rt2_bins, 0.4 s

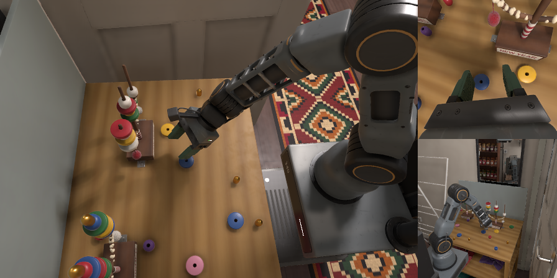R 490 -111 72, 65 28 -71, 40 -92 0, 56. Base. Camera 478 187 716, -9 -43 -90, -99 9 6

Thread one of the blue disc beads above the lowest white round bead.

0 123 143 106 128 128 131 103 128 128 128
